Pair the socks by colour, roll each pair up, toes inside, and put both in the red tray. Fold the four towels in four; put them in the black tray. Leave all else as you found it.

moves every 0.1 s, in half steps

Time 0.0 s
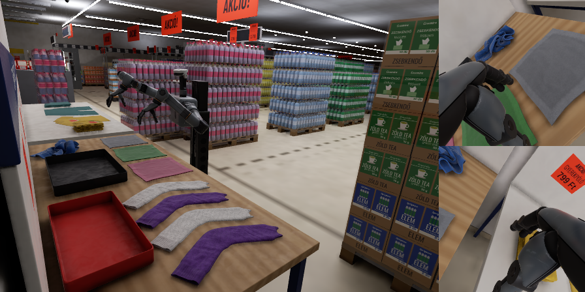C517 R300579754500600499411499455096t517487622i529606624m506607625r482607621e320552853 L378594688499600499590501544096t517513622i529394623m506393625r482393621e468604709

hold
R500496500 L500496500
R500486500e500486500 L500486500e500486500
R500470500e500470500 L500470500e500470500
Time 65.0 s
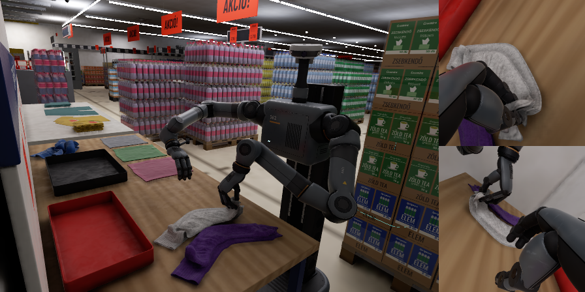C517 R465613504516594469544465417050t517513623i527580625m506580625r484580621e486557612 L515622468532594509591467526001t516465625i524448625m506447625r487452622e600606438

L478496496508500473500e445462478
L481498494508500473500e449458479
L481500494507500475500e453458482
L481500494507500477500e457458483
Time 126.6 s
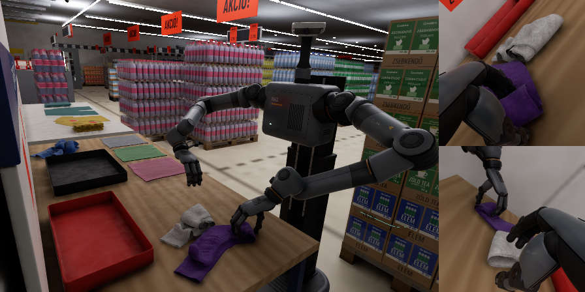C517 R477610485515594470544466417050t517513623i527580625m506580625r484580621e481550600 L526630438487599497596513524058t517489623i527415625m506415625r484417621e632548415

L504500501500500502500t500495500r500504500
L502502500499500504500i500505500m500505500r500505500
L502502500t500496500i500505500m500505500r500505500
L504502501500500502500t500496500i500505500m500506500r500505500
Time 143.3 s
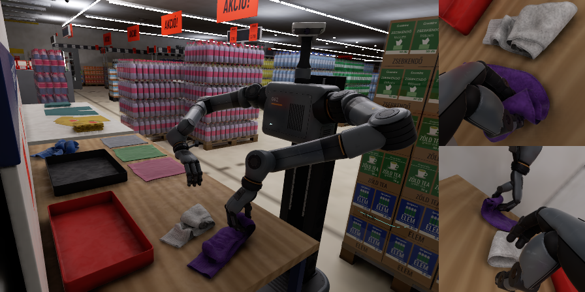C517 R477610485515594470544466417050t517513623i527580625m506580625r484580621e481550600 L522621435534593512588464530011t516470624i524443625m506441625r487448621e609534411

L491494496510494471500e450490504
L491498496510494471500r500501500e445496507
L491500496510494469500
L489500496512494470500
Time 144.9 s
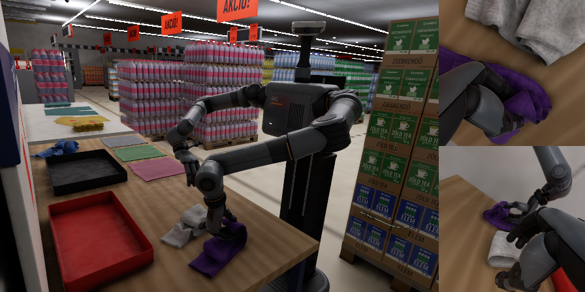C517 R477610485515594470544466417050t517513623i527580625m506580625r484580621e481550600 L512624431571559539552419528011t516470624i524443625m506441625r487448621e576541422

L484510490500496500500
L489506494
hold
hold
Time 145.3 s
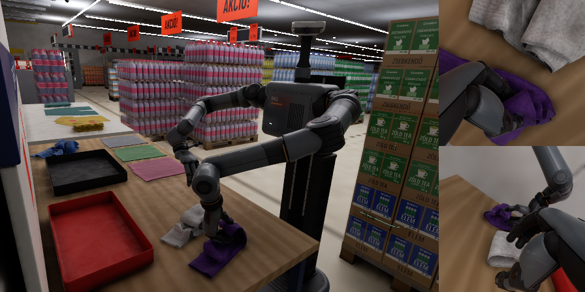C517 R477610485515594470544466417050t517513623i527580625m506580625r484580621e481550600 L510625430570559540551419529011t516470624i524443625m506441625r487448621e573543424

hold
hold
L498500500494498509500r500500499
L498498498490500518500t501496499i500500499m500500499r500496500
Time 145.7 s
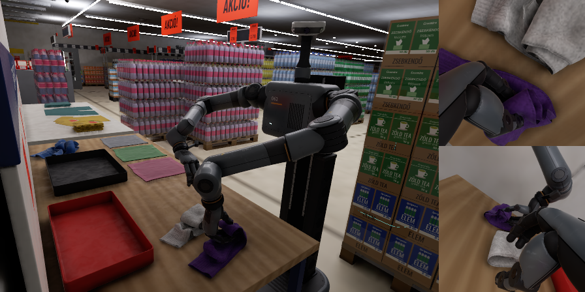C517 R477610485516594470544466417050t517513623i527580625m506580625r484580621e481550600 L510625430567563538555423532011t516470624i524443625m506441625r487448621e574542423

L500498498487500522500i500498500m500499500r499493500e534478474
L500500500487500522500t500497500i500497500r499492500
L500500500487500522500i500498499m500499500r499494500
L500500500487500524500t500499500i500498499m500498500r500496500
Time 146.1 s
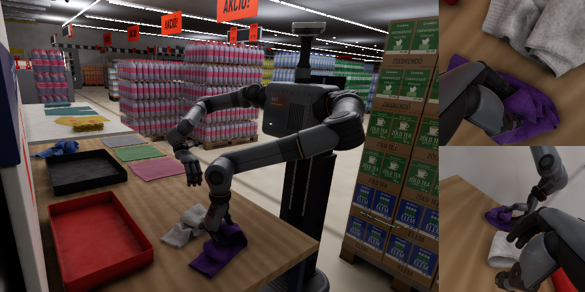C517 R477610485516594470544466417050t517513623i527580625m506580625r484580621e481550600 L509625429555577531567437539013t516469624i525439625m506439625r486440621e582538418

L500500500487500526500t500498499i500498499
L500502500486500528500t501499499r500498500
L500502500484500527500t501500499i500498500m500499499r500498500
L502502500484500527500t501502499i500497500m500498499r500497500
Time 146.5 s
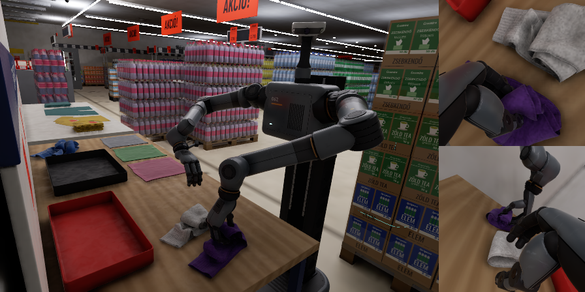C517 R477610485515594470544466417050t517513623i527580625m506580625r484580621e481550600 L508626429538590521578457545015t517469623i525436625m506437625r486437621e591536414

L500502500486500528500t500502499m500497499
L500504500487500526500t500504500i500498500m500496500r500497500e532502492
L498504500487500522500t500504500m500498500
L498502500490500518500t500506500i500497500m500497500r500496500
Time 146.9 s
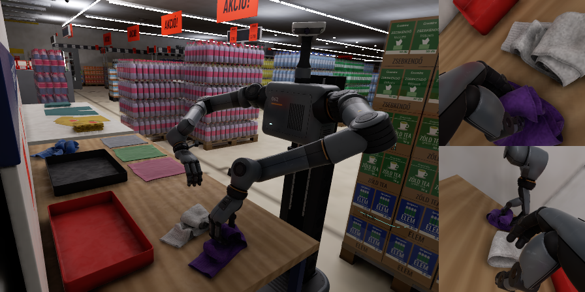C517 R477610485515594470544466417050t517513623i527580625m506580625r484580621e481550600 L507627428521597512584476548023t517473623i525434625m506433624r486434621e598537413

L498504500490500516500t500503500i500498500m500499500
L496502497490500516500t500503500i500497500m500497500r500496500
L496504497493500515500i500498500
L496504497493500513500t500503500i500496500m500496500r500497500
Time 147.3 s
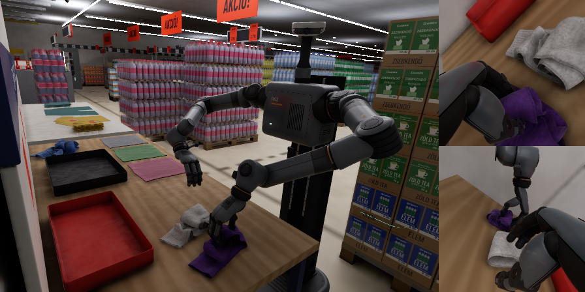C517 R477610485515594470544466417050t517513623i527580625m506580625r484580621e481550600 L506627428509599506586489549029t517476623i526431625m506430624r485430621e603540412

L496502497493500513500
L498502500494500511500t500504501i500497500m500497500r500497500
L498502500494500507500t500504501i500497500m500498500r500497500
L498500500497500505500t500505501i500497500m500497500r500497500
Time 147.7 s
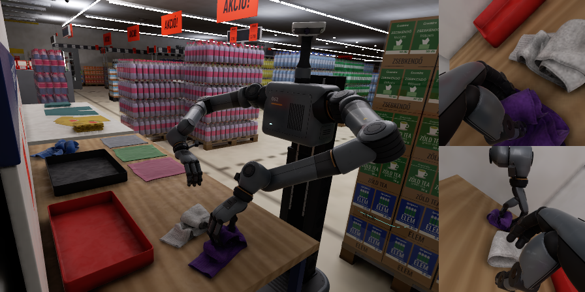C517 R477610485515594470544466417050t517513623i527580625m506580625r484580621e481550600 L505628427502600501587497550037t517481624i526427625m506427624r485426621e605543412

L500496500t500506500i500496500m500496500r500496500
L504490501499500504500t500504500i500498500m500498500r500498500
L507480504t500507499i500496500m500496500r500495500
L509472506t500502500r500497500
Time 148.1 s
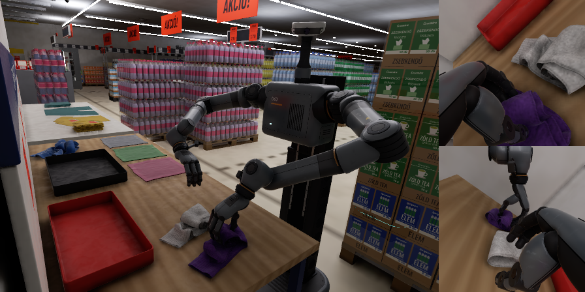C517 R477610485515594470544466417050t517513623i527580625m506580625r484580621e481550600 L506625428500600501587500550047t517487624i526423625m506423624r485422621e607542412

L509464504498500502500t500503500i501494500m500494500r499494500e509476496
L511464506
L507478506i500497500r500497500
hold
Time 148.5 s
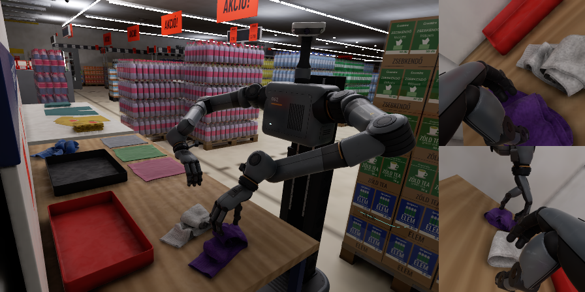C517 R477610485515594470544466417050t517513623i527580625m506580625r484580621e481550600 L508619429499600499587501550054t517488624i527418625m506418624r484418621e610538411

L500500498
hold
hold
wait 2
L501498496496506507500
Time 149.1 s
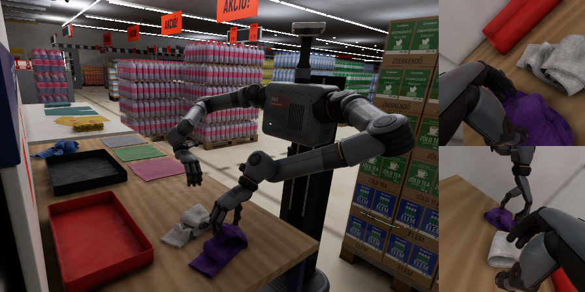C517 R477610485515594470544466417050t517513623i527580625m506580625r484580621e481550600 L508619429499600500587501550054t517488624i527418625m506418624r484418621e610538411

L499496494493510515500
L502498492493512515500
L501500494493510513500
L501500494496508511500
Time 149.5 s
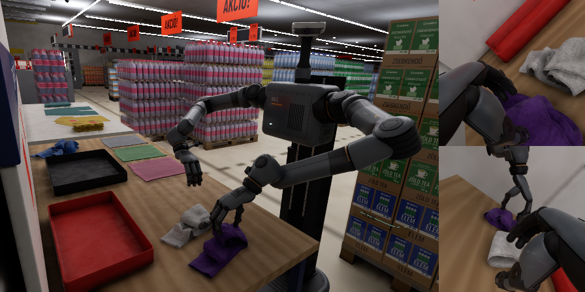C517 R477610485515594470544466417050t517513623i527580625m506580625r484580621e481550600 L508618427489599494590512542054t517488624i527418625m506418624r484418621e615540412

L500500498496506507500
L498502498
L500506500500500502500
L500512502
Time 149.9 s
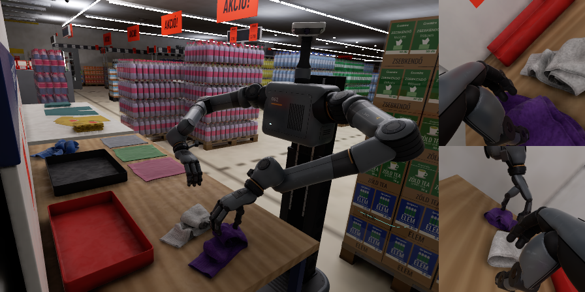C517 R477610485515594470544466417050t517513623i527580625m506580625r484580621e481550600 L507619426485599493590516540054t517488624i527418625m506418624r484418621e616541412

L500516502
L500520500
L502526500
L502530500
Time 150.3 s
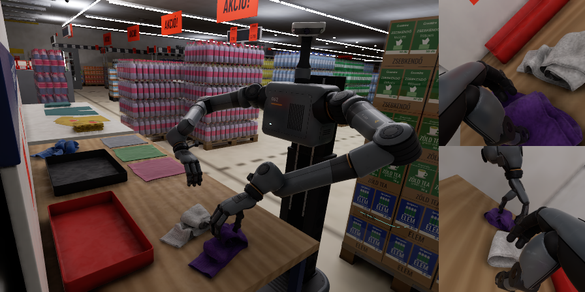C517 R477610485515594470544466417050t517513623i527580625m506580625r484580621e481550600 L507623427485599493590516540054t517488624i527418625m506418624r484418621e616545412

L500528500
L500516500
hold
L500502500
hold
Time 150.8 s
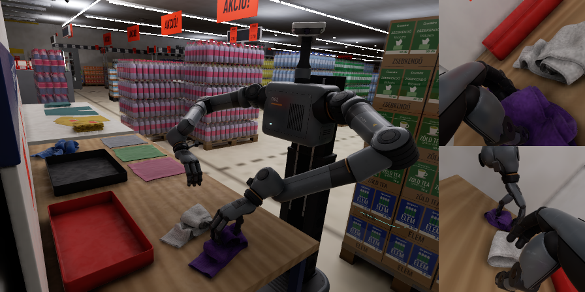C517 R477610485515594470544466417050t517513623i527580625m506580625r484580621e481550600 L507627427485599493590517540054t517488624i527418625m506418624r484418621e615547413

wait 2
L500500500
Lt500498500i500501500m500501500r500501500
L500500500500500502500r500505500e496496499
L500502500499500504500t500494500i500503500r501506500
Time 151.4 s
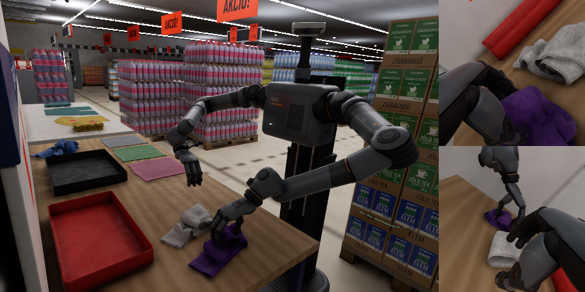C517 R477610485515594470544466417050t517513623i527580625m506580625r484580621e481550600 L507627427484599493590517540052t517487624i527419625m506418624r484420621e615547413

L500502498497500505500t500497500i500503500m500503500r500503500
L500502500497500505500t500495500i500505500m500505500r500503500
L500502500499500506500t500496500i500505500m500505500r500504500
L500504500499500506500t500496500i500505500m500505500r500505500
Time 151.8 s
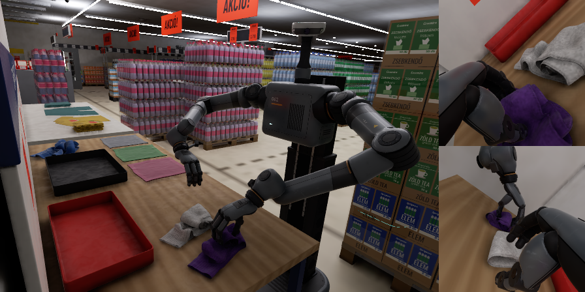C517 R477610485515594470544466417050t517513623i527580625m506580625r484580621e481550600 L507627427480598492589521540043t516483624i526424625m506423624r485425621e616548413

L500504498497500505500t500496500i500505500m500505500r500505500
L500504500497500505500t500496500i500505500m500505500r500504500
L500504500496500507500t500496500i500505500m500505500r500505500
L498504500496500507500t501495500i500505500m500505500r500504500
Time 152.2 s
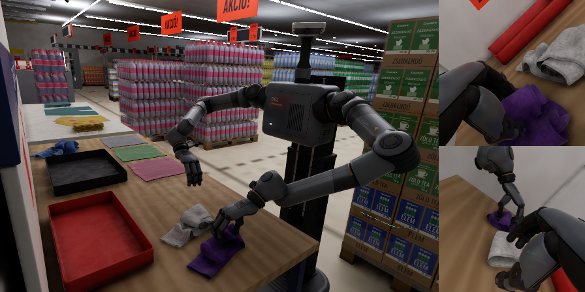C517 R477610485515594470544466417050t517513623i527580625m506580625r484580621e481550600 L507627426476596489588526539033t516479624i526430625m506429624r485431621e618550414

L500506498498500508500t501495500i500505500m500505500r500505500
L500506498498500508500t501494500i500505500m500505500r500504500
L500504498496500507500i500505500m500505500r500505500
L500506500496500507500t500495500i500505500m500505500r500505500
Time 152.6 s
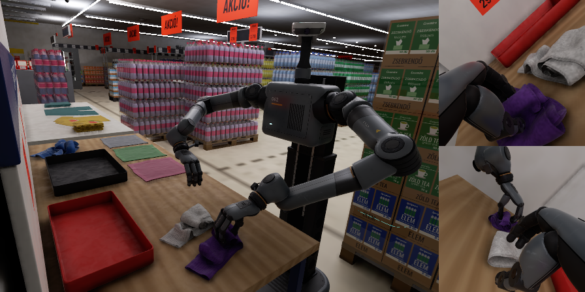C517 R477610485515594470544466417050t517513623i527580625m506580625r484580621e481550600 L507627426471595487587532538022t517474624i525435625m506435625r486436621e620552414

L500506500496500509500t500496500i499505500m500505500r500505500
L500506500496500509500t500495500i500504500m500505500
Lt500495500
Lt500495500
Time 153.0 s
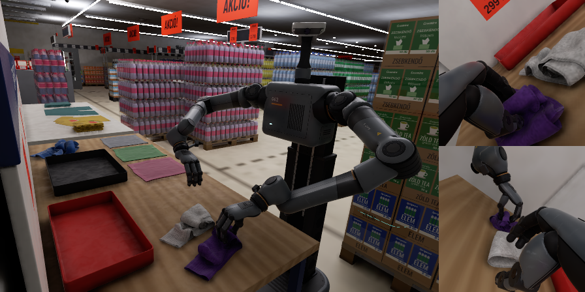C517 R477610485515594470544466417050t517513623i527580625m506580625r484580621e481550600 L507627426467593485585536537014t516470624i525439625m506439625r486440621e621555415

Lt501496499i500504499r500505500
Lt501492498i499507498m500503499r501507500
Lt501489497i499509498m500505499
Lm500505498
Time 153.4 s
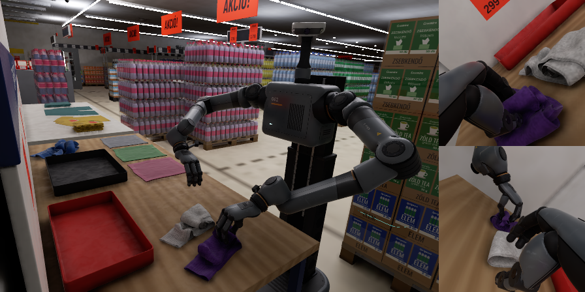C517 R477610485515594470544466417050t517513623i527580625m506580625r484580621e481550600 L507628426467593485585537537009t516467623i525442625m506441625r487446622e621555415

hold
Lt501492498m500503499r500502499
Lt501494499i500505499
Lt501496499i500504499m500502500
Lr500502500
L498500498501500496500
L498492498505500487500t501497499i500503499
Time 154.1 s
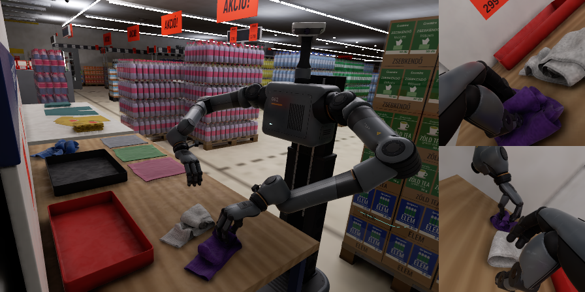C517 R477610485515594470544466417050t517513623i527580625m506580625r484580621e481550600 L507627426469594486586534538010t516468624i524442625m506442625r487447622e621554415

L498486498511498478500
L498482498512498474500
L500480500512498474500
L500482500512498474500t500496500
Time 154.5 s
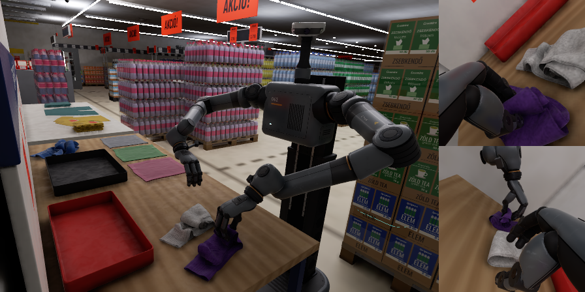C517 R477610485515594470544466417050t517513623i527580625m506580625r484580621e481550600 L508624426487599494590514541011t517469624i524442625m506442625r487448621e616545412

L502484500512496474500e461450492
L502486502512496472500e462454494
L502486502514496472500r500501500e466460497
L503490505514494472500e461464500
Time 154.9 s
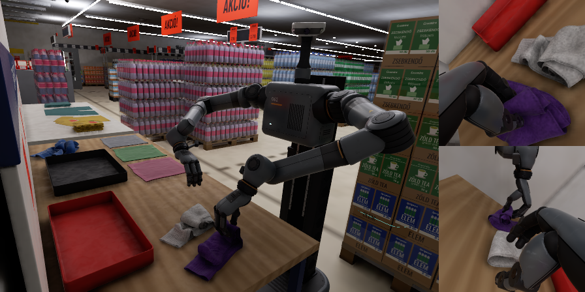C517 R477610485515594470544466417050t517513623i527580625m506580625r484580621e481550600 L509621427508600504589491544011t516470625i524442625m506442625r487448622e608536411

L505490503514494470500r500502499e461470502
L507490506514492470500e465474503
L509492506516490471500e465480503
L509494506516490471500e466484505
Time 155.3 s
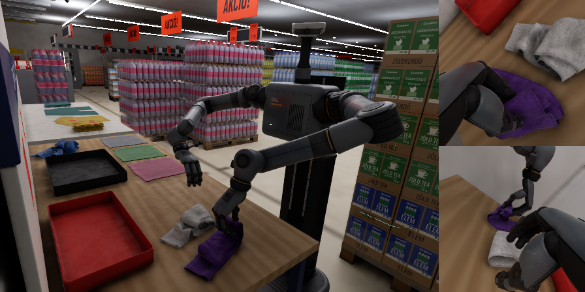C517 R477610485515594470544466417050t517513623i527580625m506580625r484580621e481551600 L511619429529594517582467547011t516470625i524442625m506442625r487449621e601530412

L509494506516488471500e466486507
L509496506516488473500
L507498506515490475500
L505502503518490473500
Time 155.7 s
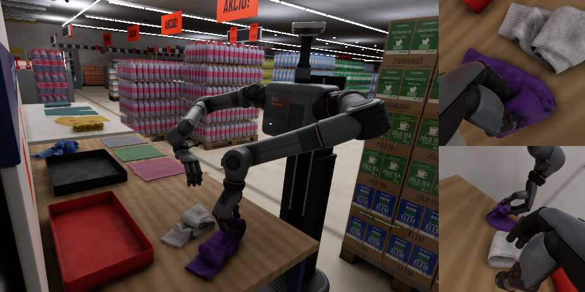C517 R477610485515594470544466417050t517513623i527580625m506580625r484580621e481550600 L514618431545584531569445547011t516470625i524443625m506443625r487449621e594529413

L505504503520490473500
L505506503520490473500
L506508501520490473500
L504506501517492475500
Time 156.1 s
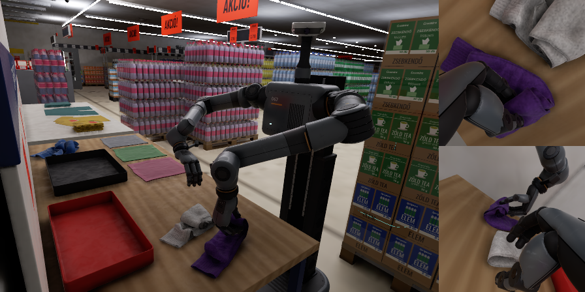C517 R477610485515594470544466417050t517513623i527580625m506580625r484580621e481550600 L515619432558567546553426542011t516470625i524443625m506443625r487449621e586532416

L504506501514492480500
L504506501511492486500
L504506501508492491500
L500508498503492496500
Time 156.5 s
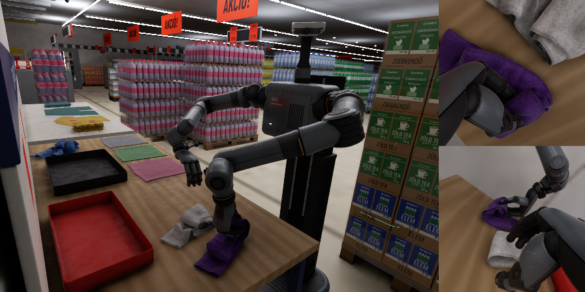C517 R477610485515594470544466417050t517513623i527580625m506580625r484580621e481550600 L516620432561558555543418539011t516470625i524443625m506443625r487450621e582536418

L497510493500492500500
L496512491500494500500
L494514489500494500500
L490514488500494500500
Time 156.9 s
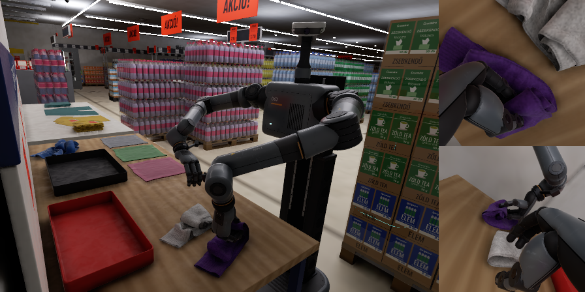C517 R477610485515594470544466417050t517513623i527580625m506580625r484580621e481550600 L515623430558558558541418541011t516470625i524443625m506443625r487450621e581538419

L490512488
L495506493498498500500
hold
hold
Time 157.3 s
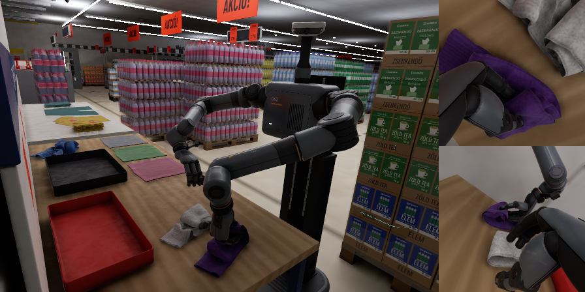C517 R477610485515594470544466417050t517513623i527580625m506580625r484580621e481550600 L513624429557558558540418542011t516470625i524443625m506443625r487450621e579539420

hold
hold
hold
L500500500493500507500
L498500500485500515500e521476486
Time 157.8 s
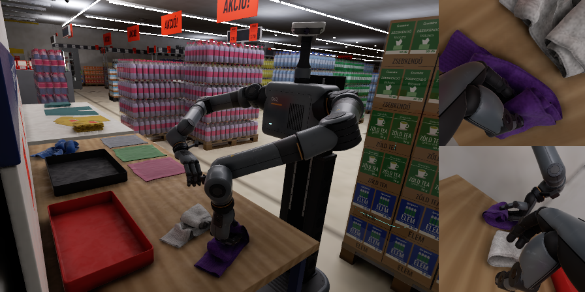C517 R477610485516594470544466417050t517513623i527580625m506580625r484580621e481550600 L513625429555562556543422545011t516470625i524443625m506443625r487450621e580538419

L500498500482500519500i500501500r500498500
L500498498481500521500t501497499i500499500m500499500r499493500
L500500500481500521500i500498500m500497500r499491500
L498500500480500518500i500498499r499492500
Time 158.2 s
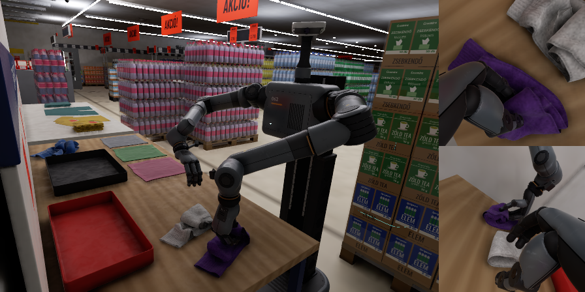C517 R477610485515594470544466417050t517513623i527580625m506580625r484580621e481550600 L513625428544577546554436555012t516469624i525440625m506440625r486442621e587533415

L498500500478500520500t501498499i500497499m500497500r499494500
L500502500477500522500
L502502500477500524500t501500499i500497499m500497499r500497500
L502504500477500524500t500502499i500497499m500497499r500497500
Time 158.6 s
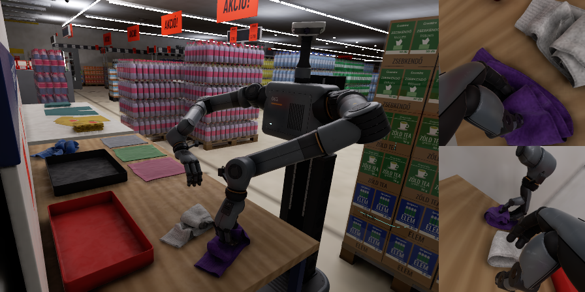C517 R477610485516594470544466417050t517513623i527580625m506580625r484580621e481550600 L512626427530590531563457565015t517468623i525437624m506437625r486437621e594531413

L500504500479500522500t500503500i500497500m500496499
L500506500482500519500t500504500i500497501m500497500r500497500e519504496
L498504498485500515500t500504500
L496502497487500512500t500505500i500498500m500498500r500496500
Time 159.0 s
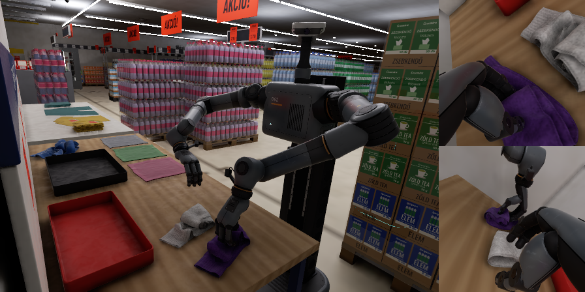C517 R477610485516594470544466417050t517513623i527580625m506580625r484580621e481550600 L511627427517597518567475569023t517473623i525433625m506433624r486434621e598532412

L496504497490500510500i500499500
L497504495490500510500i500497500m500497500r500496500
L498502498492500509500
L498500498493500507500t500503500i500497500m500497500r500497500
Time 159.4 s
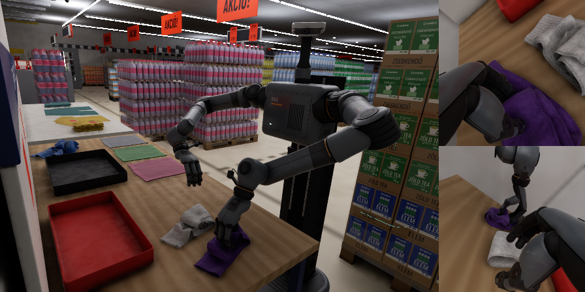C517 R477610485515594470544466417050t517513623i527580625m506580625r484580621e481550600 L510627426511599511569484571029t517476623i526431625m506430624r485430621e600534412

L496502497493500507500i500498500
L496502497493500507500t500504501i500497500m500497501r500497500
L498502498494500507500t500504501
L500500500494500507500t500504500i500497500m500497500r500497500
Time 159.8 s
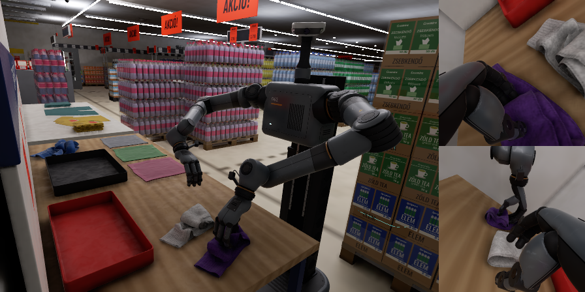C517 R477610485515594470544466417050t517513623i527580625m506580625r484580621e481550600 L510627425506600506569491572037t516481624i526428625m506427625r485427621e601536412

L502494500495500505500t501505500i500496500m500496500r500496500
L504488503495500505500t501503500i500498500m500498500r500498500
L505478505495500505500t501506500i500495500m500495500r500495500e509488498
L507470507495500505500t500502500i500498500m500498500r500498500e509484498
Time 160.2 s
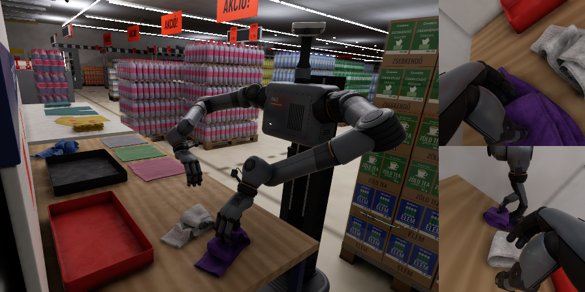C517 R477610485515594470544466417050t517513623i527580625m506580625r484580621e481550600 L510624426502600502569497572046t517486624i526423625m506423625r485423621e602535412

L509462508495500505500t500504500i501494500m500494500r499494500e515482497
L509460508495500503500e517482497
L505474507e506486499
hold
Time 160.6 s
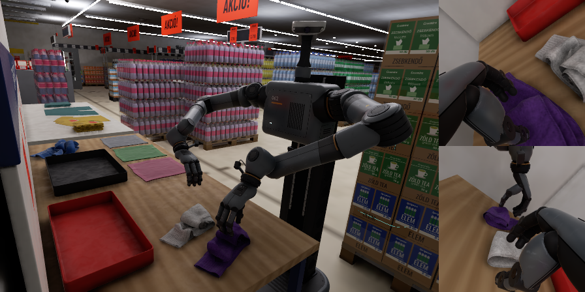C517 R477610485515594470544466417050t517513623i527580625m506580625r484580621e481550600 L512617427500600500570501572053t517488624i527419625m506419625r484418621e605531411

hold
hold
hold
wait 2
L502500500502500498500
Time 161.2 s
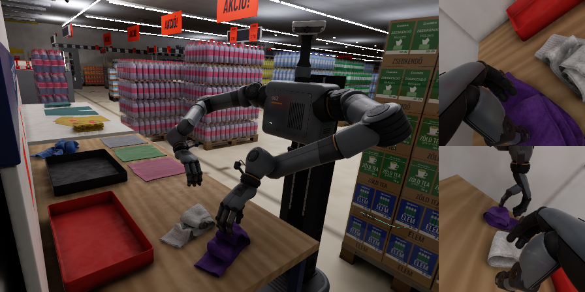C517 R477610485515594470544466417050t517513623i527580625m506580625r484580621e481550600 L512618427500600500570500572053t517488624i527419625m506418625r484418621e605531411

L504498509510498490500
L510496520520496482500
L511496525525494479500
L511494525523494478500
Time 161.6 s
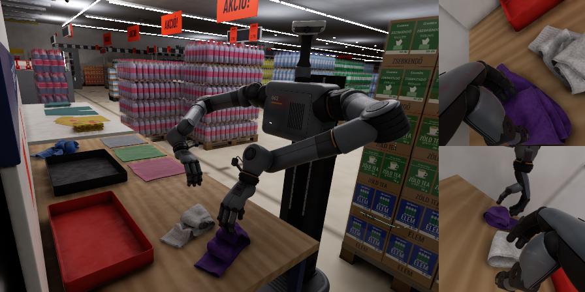C517 R477610485515594470544466417050t517513623i527580625m506580625r484580621e481550600 L514617431511599513567483573053t517488624i527419625m506418625r484418621e603529411

L510496522521496480500
L509498518520496484500
L507500514517496485500
L506500511513498488500
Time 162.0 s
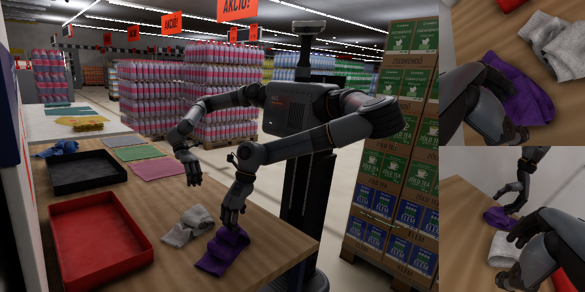C517 R477610485515594470544466417050t517513623i527580625m506580625r484580621e481550600 L516617436523593528561464571053t517488624i527419625m506418625r484418621e600527412

L504498509508498491500
L503500505505498495500e494490501
L502504502
L500508500
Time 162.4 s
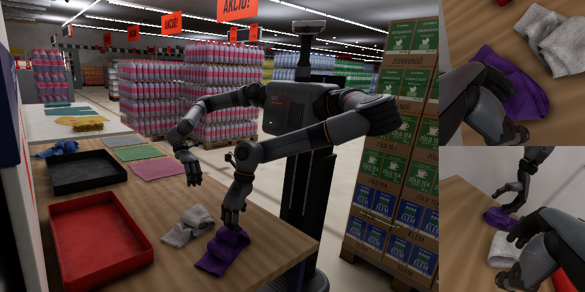C517 R477610485515594470544466417050t517513623i527580625m506580625r484580621e481550600 L517617437527591532559458570053t517488624i527419625m506418625r484418621e599526412

L500512500
L500518500
L500522498
L500522498
